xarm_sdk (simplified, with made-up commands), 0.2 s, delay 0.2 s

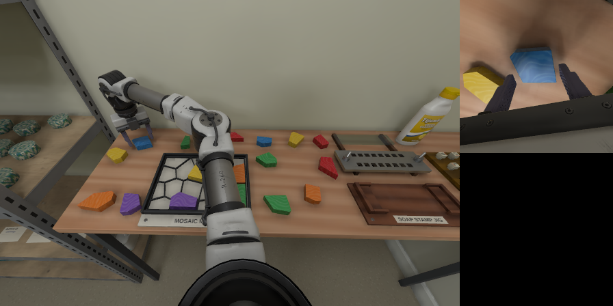R 711 461 40, 1 0 -100, 69 -72 1, 70. Base. Camera 250 15 503, 69 13 -71, 19 -98 0
arm.set_servo_cartesian([711.4, 460.5, 39.6, 179.6, -0.8, 44.0])
arm.set_gripper_position(541)
base.move(0.0, 0.0, 0.0)

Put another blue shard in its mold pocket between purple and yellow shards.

arm.set_servo_cartesian([710.3, 459.6, 22.9, 179.6, -0.8, 44.0])
base.move(-0.1, 0.1, 0.0)
